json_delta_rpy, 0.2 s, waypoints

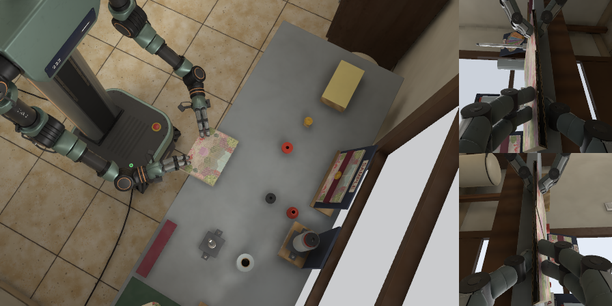R 492 -59 762, 67 73 -7, 5 5 100, 0, tips 0 -7 145, 12 9 147, -12 12 144. L 497 70 763, 65 -76 -7, -4 5 -100, 1, tips 0 10 145, 12 -7 146, -12 -9 147. Base. Camera 814 -322 2189, -13 25 -96, 87 49 1

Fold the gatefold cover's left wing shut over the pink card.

{"right": {"position": {"x": 0.1, "y": 0.3, "z": -0.1}, "rotation": {"roll": -0.3, "pitch": -0.1, "yaw": 0.2}, "thumb": {"thumb_x": 0.0, "thumb_y": 17.8, "thumb_z": -9.8}, "index": {"index_x": 0.0, "index_y": -19.9, "index_z": -9.9}, "middle": {"middle_x": 0.0, "middle_y": -7.8, "middle_z": -2.9}}, "left": {"position": {"x": 0.0, "y": 0.0, "z": 1.7}, "rotation": {"roll": 0.0, "pitch": 0.0, "yaw": 0.2}, "grip": 0.00, "thumb": {"thumb_x": 0.0, "thumb_y": -19.9, "thumb_z": -10.3}, "index": {"index_x": 0.0, "index_y": 15.8, "index_z": -7.8}, "middle": {"middle_x": 0.0, "middle_y": 16.0, "middle_z": -7.4}}, "base": {"forward": -0.2, "left": 0.2, "turn_left": 0.0}}
